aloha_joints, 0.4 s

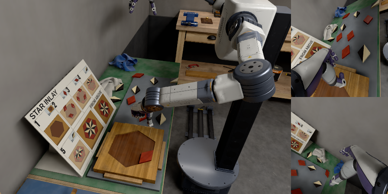R joints 112 9 -80 92 -105 98 -98, 516 70 443, 0 0 -100, 100 0 0, 96, tips 15 -12 123, 21 106 124, 4 106 125, -13 107 122, -28 104 102. L joints 18 87 -46 99 119 -40 -58, 422 421 68, -5 -4 -100, -66 75 1, 29, tips 16 -16 107, 16 -78 108, 6 -43 74, -10 -40 66, -21 -39 59. Torso joints 790. Camera 305 1139 711, 13 -80 -58, -98 -19 4
[0.317, 1.512, -0.802, 1.736, 2.076, -0.697, -1.020, 0.30, 0.016, -0.016, 0.107, 0.016, -0.078, 0.108, 0.006, -0.043, 0.074, -0.010, -0.040, 0.066, -0.021, -0.039, 0.059, 1.951, 0.149, -1.393, 1.614, -1.830, 1.716, -1.719, 1.00, 0.015, -0.012, 0.123, 0.021, 0.106, 0.124, 0.004, 0.106, 0.125, -0.013, 0.107, 0.122, -0.028, 0.104, 0.102, 0.790]

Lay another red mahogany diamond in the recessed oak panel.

[0.425, 1.378, -0.902, 1.907, 1.497, -0.586, -0.402, 0.31, 0.016, -0.016, 0.107, 0.016, -0.078, 0.108, 0.006, -0.043, 0.074, -0.010, -0.041, 0.065, -0.021, -0.039, 0.059, 1.951, 0.148, -1.393, 1.615, -1.830, 1.715, -1.717, 1.00, 0.015, -0.012, 0.123, 0.021, 0.106, 0.124, 0.004, 0.106, 0.125, -0.013, 0.107, 0.122, -0.028, 0.104, 0.102, 0.790]
